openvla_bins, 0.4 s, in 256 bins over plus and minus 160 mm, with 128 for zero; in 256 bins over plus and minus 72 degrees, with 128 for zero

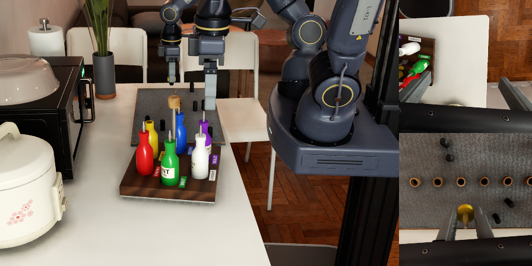R -96 -192 1705, -2 90 44, 14 44 -89, 26. L 22 -82 991, -2 90 44, -3 44 -90, 110. Base. Camera 1474, 2 -90 -44

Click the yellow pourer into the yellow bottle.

118 143 56 128 125 127 2 128 128 128 128 128 128 255 128 128 128
